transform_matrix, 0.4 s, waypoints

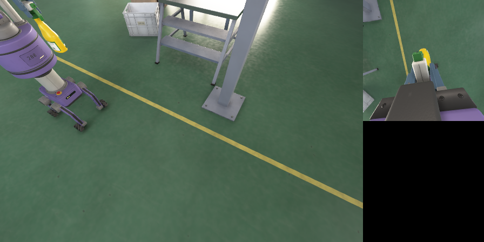R 640 1 1141, 17 0 -99, 0 -100 0, 32. Base. Camera 1606 -379 1442, -26 46 -85, 89 46 -3
matrix: 0.985 -0.001 0.172 0.640 0.000 -1.000 -0.005 0.001 0.172 0.005 -0.985 1.141; gripper: 0.032
base: 0.000 0.000 0.000

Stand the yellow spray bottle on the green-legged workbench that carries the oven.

matrix: 0.985 -0.001 0.172 0.641 0.000 -1.000 -0.004 0.001 0.172 0.004 -0.985 1.143; gripper: 0.000
base: 0.101 -0.075 -0.018
